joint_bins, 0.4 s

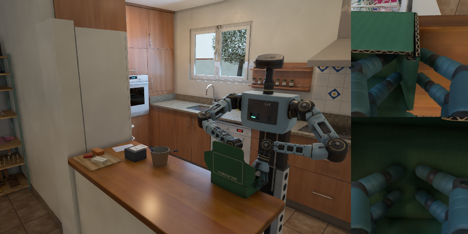R joints 70 16 -99 91 70 -77 -12, 407 0 956, 1 0 -100, -2 100 0, 14, tips 18 -15 129, 19 15 129, -19 15 129, -19 -18 130. L joints 43 50 -76 127 32 -80 -16, 394 130 981, 37 -6 -93, 4 100 -4, 21, tips 19 15 129, 19 -22 131, -19 -17 131, -19 15 130. Torso joints 863. Base. Camera 1491 661 1627, -67 -70 -23, -72 69 -1

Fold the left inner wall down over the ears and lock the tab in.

128 128 128 128 128 128 128 49 128 128 128 128 128 128 128 128 128 128 128 128 132 107 121 115 121 101 134 54 128 128 128 128 128 128 128 128 128 128 128 128 128 128 128 128
